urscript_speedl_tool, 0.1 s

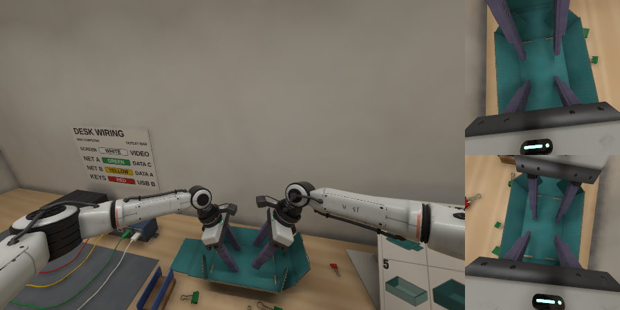R 79 476 358, -39 92 6, 16 0 99, 64. L 11 515 374, 43 90 -7, -16 0 -99, 63. Base. Camera 534, 0 35 94, 100 0 0

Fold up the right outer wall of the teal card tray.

speedl(in_tool([-0.020, -0.002, 0.096, 0.02, 0.10, 0.00]), a=5) # right
rq_move(128) # right
speedl(in_tool([0.000, 0.000, 0.000, 0.00, 0.00, 0.00]), a=5) # left
rq_move(128) # left
set_base([0.000, 0.000, 0.00])
